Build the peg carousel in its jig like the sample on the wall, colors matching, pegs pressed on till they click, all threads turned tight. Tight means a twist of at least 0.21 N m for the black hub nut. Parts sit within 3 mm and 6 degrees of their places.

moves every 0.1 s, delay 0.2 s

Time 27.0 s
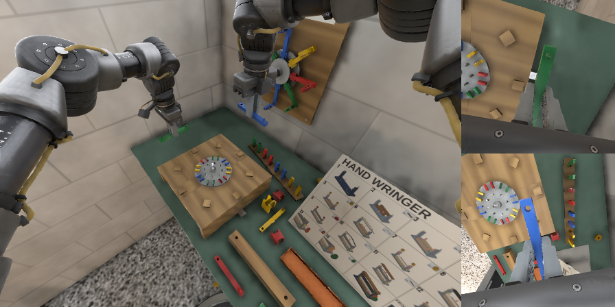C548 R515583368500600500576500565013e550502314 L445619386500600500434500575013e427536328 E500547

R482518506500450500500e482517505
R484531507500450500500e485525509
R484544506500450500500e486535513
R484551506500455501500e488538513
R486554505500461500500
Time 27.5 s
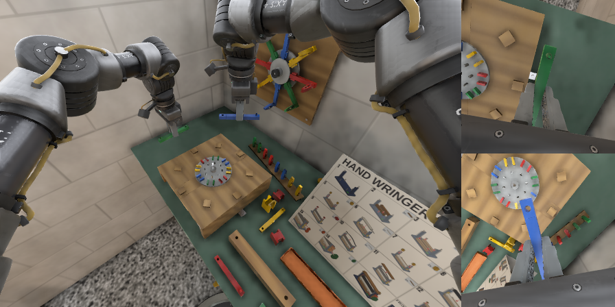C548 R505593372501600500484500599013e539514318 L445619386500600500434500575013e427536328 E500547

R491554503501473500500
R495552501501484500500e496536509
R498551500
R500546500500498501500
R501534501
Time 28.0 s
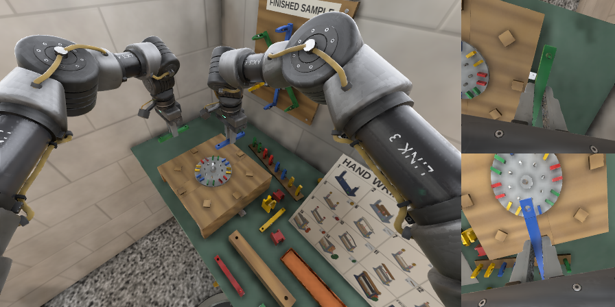C548 R499619374501600500438500578013e535530322 L445619386500600500434500575013e427536327 E500547

R501520501
R499509499
hold
hold
hold
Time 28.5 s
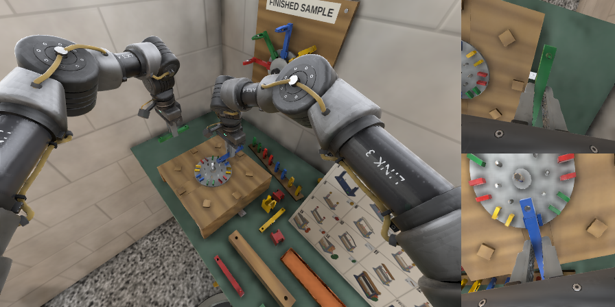C548 R499635374500600500436500577013e534541323 L445619386500600500434500575013e427536327 E500547

hold
hold
R501503500
R502507500
R502507500
R501505500
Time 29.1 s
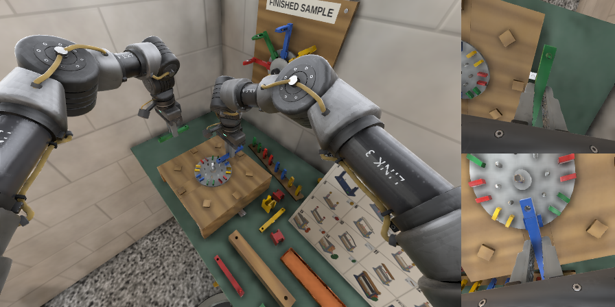C548 R499636374500600500436500577013e534542324 L445619386500600500434500575013e427536327 E500547

hold
hold
hold
R500500500
R500501500
R500503499
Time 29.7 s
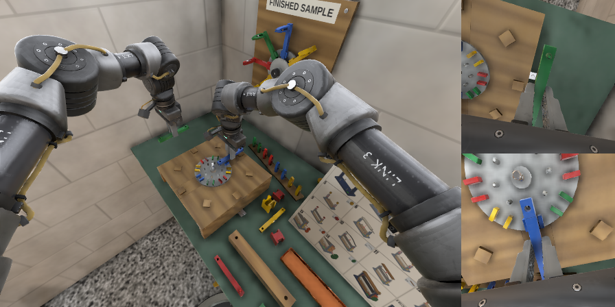C548 R500638374500600500436500577013e534543324 L445619386500600500434500575013e427536327 E500547

R500504499
R500505500
R500505500
R500506500e498510501
R500506500e499510499
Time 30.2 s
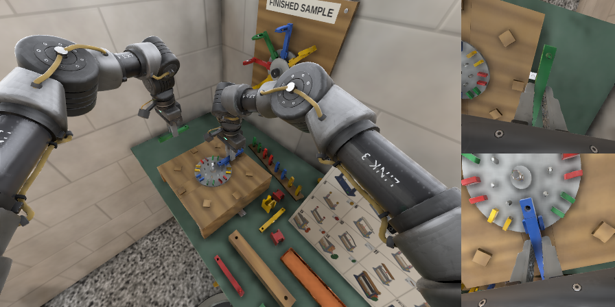C548 R500640374500600500437500577013e533545324 L445619386500600500434500575013e427536327 E500547

R500506500e499507499
R500504499e499505500
R500500500e500499500
hold
hold
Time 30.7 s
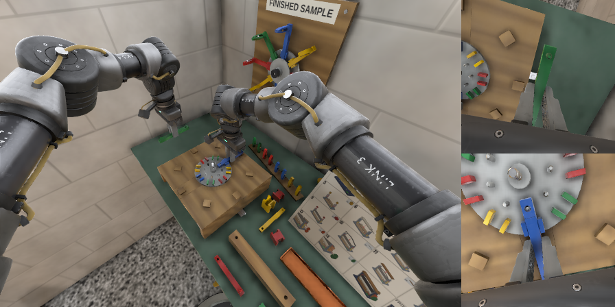C548 R500643374500600500436500577013e533549324 L445620386500600500434500575013e427537328 E500547

hold
L500500500
hold
R500500499500500500511
hold
hold
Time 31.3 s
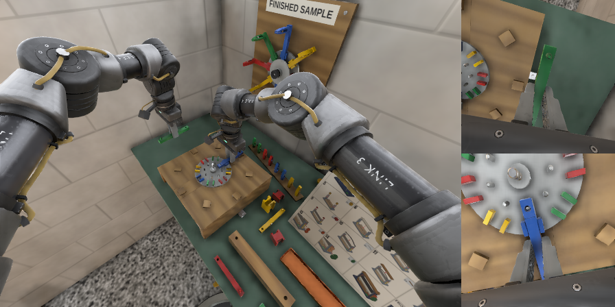C548 R499643374500600500436500577017e533548324 L445620386500600500434500575013e427537328 E500547

hold
R500497500 L501499500500498500500
R500491500 L503498499500492500500
R501486498 L506498499500483500500
R503485495 L511498498500470500500e507502501
R508488488 L515499498500459500500e508499500
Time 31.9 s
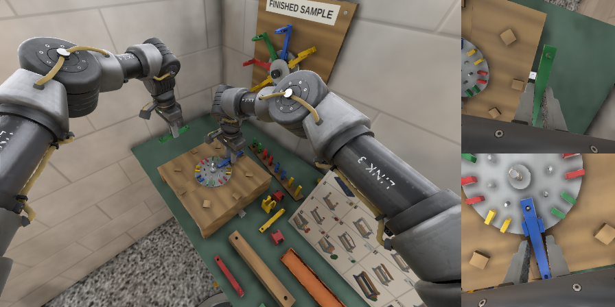C548 R500640374500600500436500577024e534546324 L446619385500600500428500569013e428537328 E500547

R516494475500500499500 L518499498500453500500e511498500
R524498463500500500497 L519499498500450500500e511499500
R529499454 L519499498500449500500e511499500
R531500449 L519500498500449500500e513500500
R532500447 L518499498500448500500e513501500
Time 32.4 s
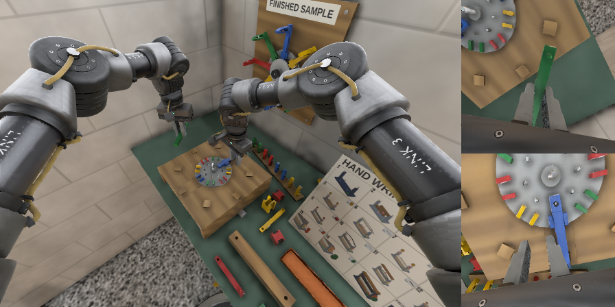C548 R507636361500600501436499577024e554535327 L454619385500600500400500495013e434536328 E500547

R532501446 L518499498500448500500e514501500
R532503446 L518500498500448500500e514502500
R531509447 L519501498500448500500e515500499
R530521451 L518501497500449500500e514502499
R525528459 L518501498500449500500e514502499
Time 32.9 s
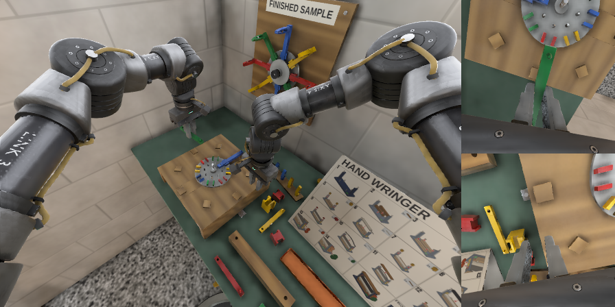C548 R524637333499600501436499577021e575532326 L464619384500600500446500416013e441537328 E500547

R517525473 L518504499500448500500e516504499
R509517484 L518509498500448500500e516508499
R504508493 L517512498500448500500e516511499
L518514498500448500500e516512500
L518516498500448500500e518514499
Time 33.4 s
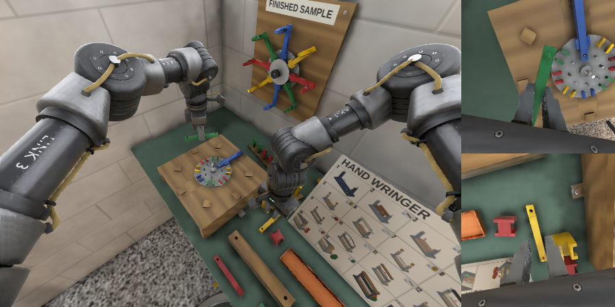C548 R534648317500600501436499577021e580540327 L474622383500600500538500407013e449540327 E500547

L518516498500450500500e519516499
L516516498500454500500e518516497
L513516499501462500500e512513497
L509516499501474500500e508512498
L505515500500486499500e507512499
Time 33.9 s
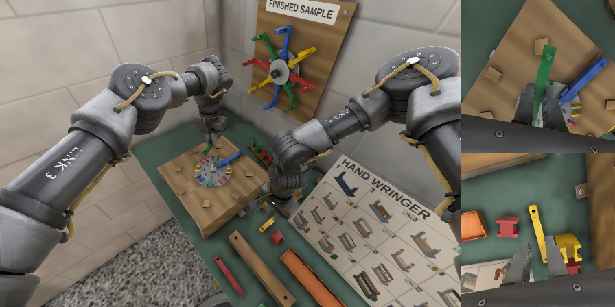C548 R534648317500600500436499577021e580540327 L483630382500600500596500472013e459548326 E500547

L501515500
L500513500500499500500
L500509500
hold
L500501500
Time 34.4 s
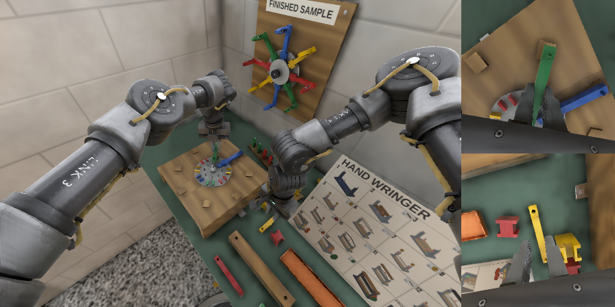C548 R534648317500600500436500577021e580540327 L485638382500600500600500490013e461554325 E500547

hold
hold
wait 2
L499500500500499500500
L499502500
L499504500
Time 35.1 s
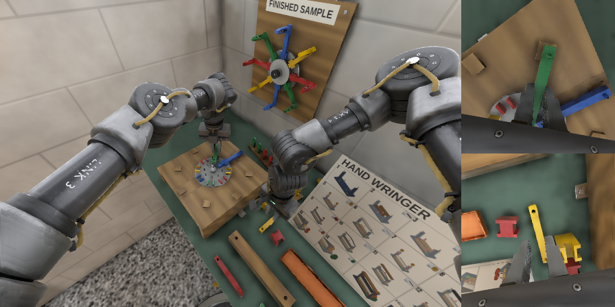C548 R534648317500600500436500577021e580540327 L485639382500600500600500491013e462554325 E500547

L500505499
L500505499
L500506500
L500506500
L501506500
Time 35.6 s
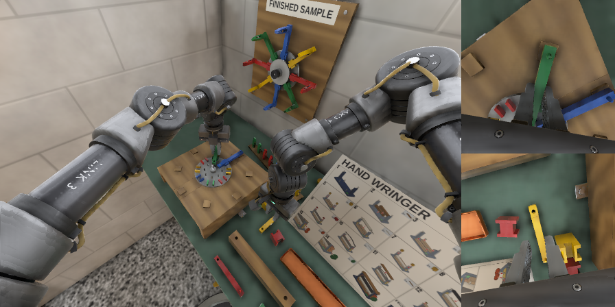C548 R534648317500600500436500577021e580540327 L484641382500600500600500491013e462556325 E500547

hold
hold
R504509503e506512500
R506518505e511525500
R506526505e510531500
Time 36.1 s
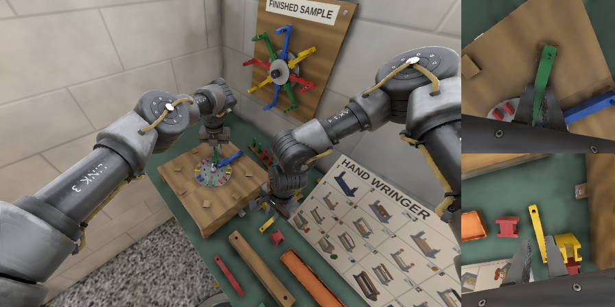C548 R534649318500600501436499577021e581542327 L485643382500600500600500491013e463558325 E500547

R505530504e503528500 Le499500500
R503529502
R500522501
R499513500
R500506500e503509499
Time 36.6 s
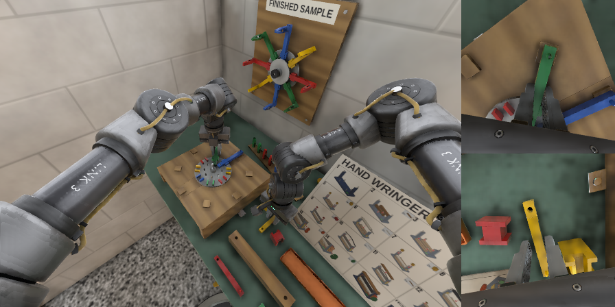C548 R536663319500600500436500577021e583555327 L485642382500600500600500491013e463557325 E500547

Re504507499
R500501500
hold
hold
R500500500500500500479 L500502500500500500511
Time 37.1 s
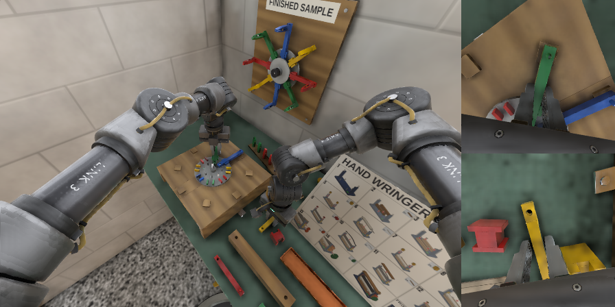C548 R536664319500600500436500577021e584557327 L485642382500600500600500491013e462557325 E500547

R500500500
hold
hold
L499498500
L499491499500501500500
L500483498500503500500
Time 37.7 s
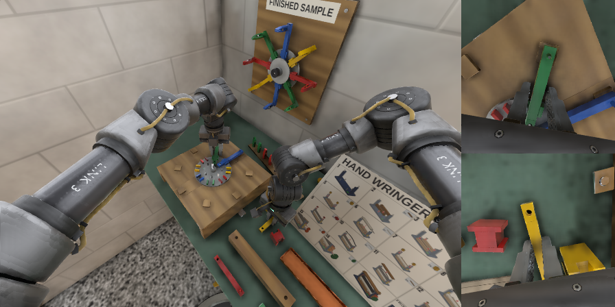C548 R536664319500600500436500577013e584557327 L485642382500600500600500491024e462557324 E500547

L501473492500511500500
L502467485500522500500
L503472477500535500500e467460505
L504483470500544500500e470464502
L504492466500549500500
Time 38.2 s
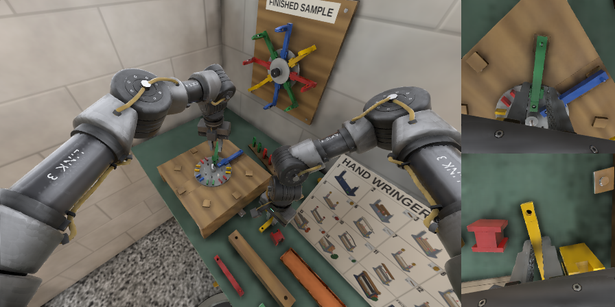C548 R536664319500600500436500577013e584557327 L485630377500600500595500468024e451542327 E500547

L504498465499550500500
L505500465499551500500
L505501466499550500500
L505500466499551500500e496481496
L505500466499551500500e499479495
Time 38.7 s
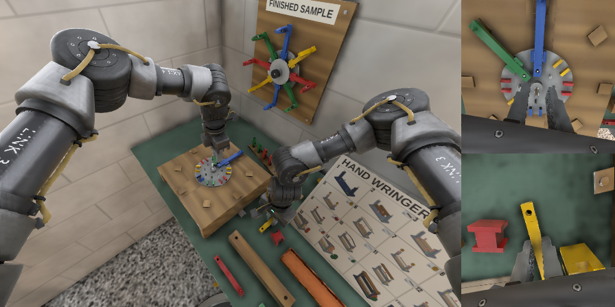C548 R536665319500600500436500577013e584558327 L488628359500600500532500405024e441531327 E500547

L505500466500551500500
L505500466500550500500
L504500466499550500500
L504499466499551500500e508484494
L505500466500551500500e511483493
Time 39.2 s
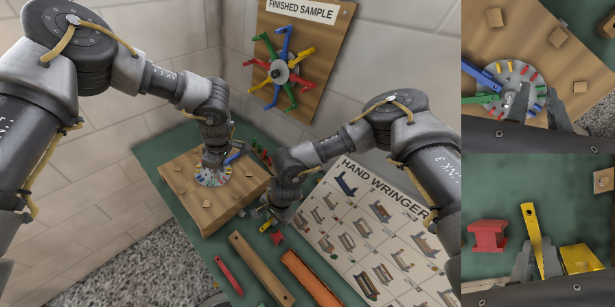C548 R536665320500600500436500577013e584558327 L490628341500600500442500418024e442522324 E500547

L505500466500550500500
L505502466500550500500
L505505467500551500500
L505509467499551500500
L504512466499551500500e513509501
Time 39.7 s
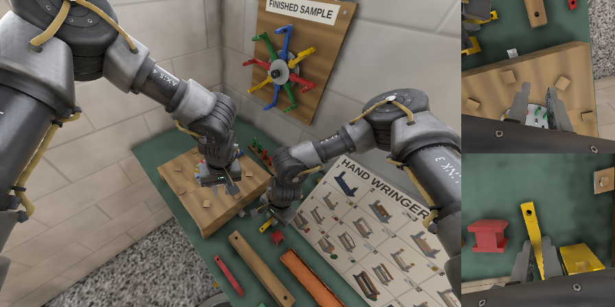C548 R536665320500600500436500577013e584558327 L493629323500600500400500499024e448516321 E500547

L504514466500551500500e512515503
L505514466500550500500e512520505
L504514466500550500500e511525506
R500499500 L505514466500551500500e515525504
R500493500 L505515466500551500500e515529504
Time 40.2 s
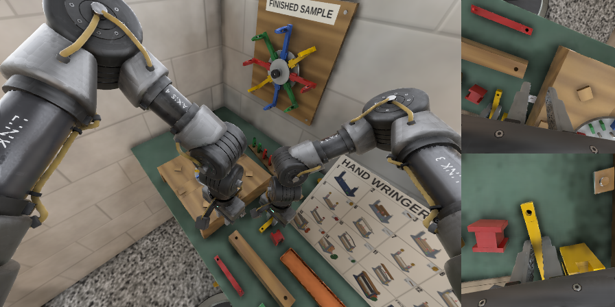C548 R536665319500600500436500577013e584558327 L495636305500600500441500581024e455524323 E500547

R500484500 L505514466500551500500e516530503
R500471500 L504514466500551500500e518533501
R499459500 L504514467500550500500e519535499
R494452505500503499500 L504514468500546500500e520534497
R489452512499507499500 L504512472500540500500e519531495
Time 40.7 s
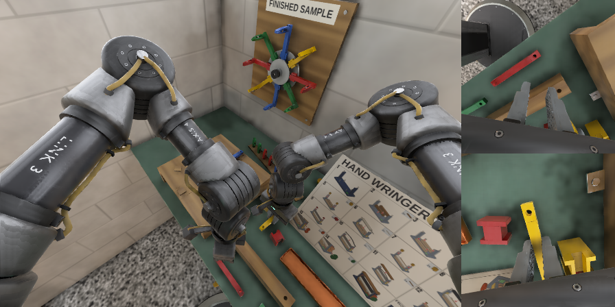C548 R536656319500600501436499577013e585548327 L497643287500600500531500595024e465541323 E500547

R479460523499513500500 L502508481500529500500e512525497
R471471533500519500500 L501505489500517500500e506517498
R465484541500523500500 L500503496500507500500
R462495544500525500500
R461500544500526500500 L499500501500500500500
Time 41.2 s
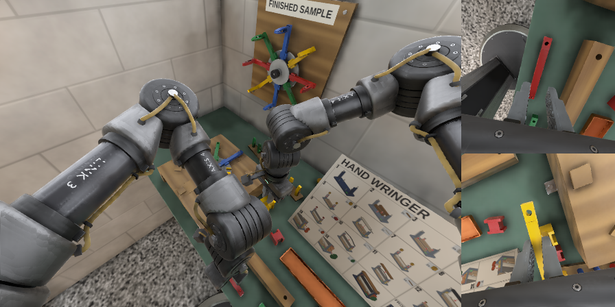C548 R526636331500600500456500590013e576535327 L499648276500600500576499565024e470553322 E500547

R462500544501526500500
R466500539501523500500
R471500533501519500500
R481501522501513500500
R490502512501507500500
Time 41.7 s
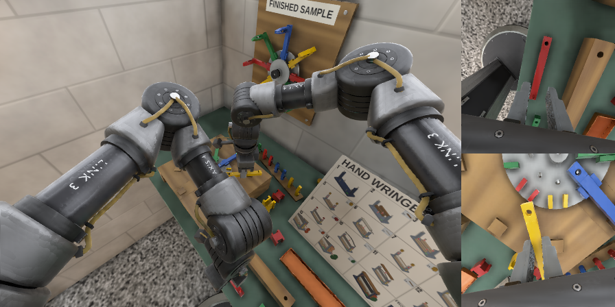C548 R507635353500600499500501600013e554540328 L499648276500600500577499564024e470552322 E500547

R497504505501503500500
R500506502
R500508501
R500508500
R500505499
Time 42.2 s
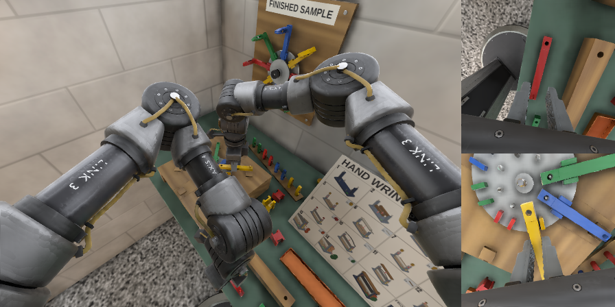C548 R503637358500600500510500600013e550543328 L499648276500600500577499564024e470552322 E500547

hold
hold
hold
hold
R500500500
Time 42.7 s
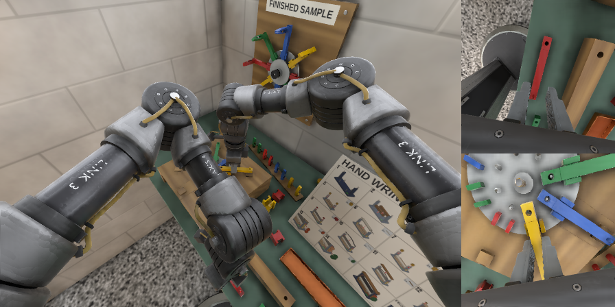C548 R503639358500600500509500600013e550544328 L499648276500600500576499564024e470552322 E500547

R500501501
R501503500
R501505500
R500505500
R500505500
R500506500
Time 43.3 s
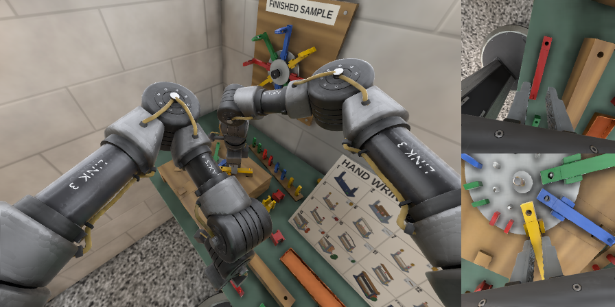C548 R503640358500600500509500600013e550545328 L499648276500600500576499564024e470552322 E500547

R500506500
R500505499
R500503499
R500500500
hold
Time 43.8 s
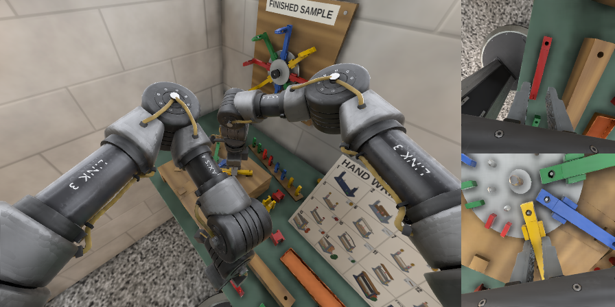C548 R503643358500600500509500600013e550547328 L499648276500600500577499564024e470552322 E500547

hold
hold
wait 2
L498508503
L497518505
R499500500 L497526505
